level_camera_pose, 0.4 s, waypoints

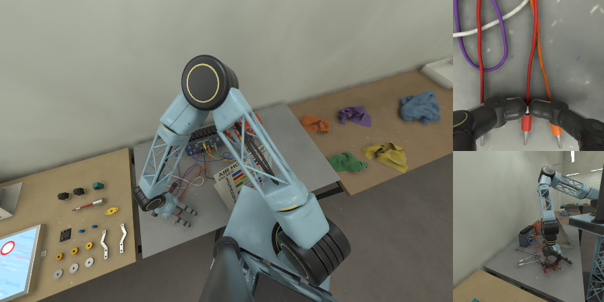R -285 860 109, 3 100 -1, 87 -4 -48, 1, tips 0 -15 159, 30 122 160, 0 10 161, -30 125 157. Camera 866, 0 89 46, 100 0 0
R429715277503600499587496452001t500500500i500500500m500500500r500500500

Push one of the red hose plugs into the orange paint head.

R432707277503600498586496448000t500503497i500496503m500494496r500492507
